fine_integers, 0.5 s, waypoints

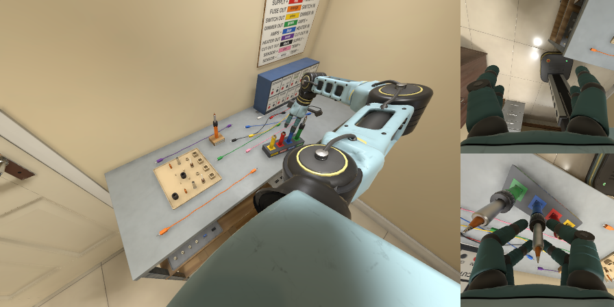R 235 -708 134, 9 2 -100, -15 99 1, 26, tips 19 -21 130, 19 21 131, -19 11 128, -19 -11 128. L 391 268 328, 0 0 -100, 0 -100 0, 112, tips 19 66 131, 19 -66 131, -19 -66 131, -19 66 131. Base. Head -52 50. Camera 100 -62 619, 40 -51 -76, -78 -62 0
23529,-70766,13377,-2260,30371,196,2647,1891,-2127,13031,1857,2141,13099,-1857,1079,12767,-1857,-1091,12767,39064,26832,32759,-31413,-12,38,11170,1856,6610,13104,1857,-6610,13103,-1857,-6610,13103,-1857,6613,13102,0,0,0,-9011,8644

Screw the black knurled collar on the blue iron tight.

22424,-69341,13394,-17248,25322,918,2708,1891,-2227,13131,1857,2184,13094,-1857,2193,13105,-1857,-2178,13126,39088,26916,32733,-31426,-15,30,11170,1856,6610,13104,1857,-6610,13103,-1857,-6610,13103,-1857,6612,13102,-2,-11,0,-8990,8646
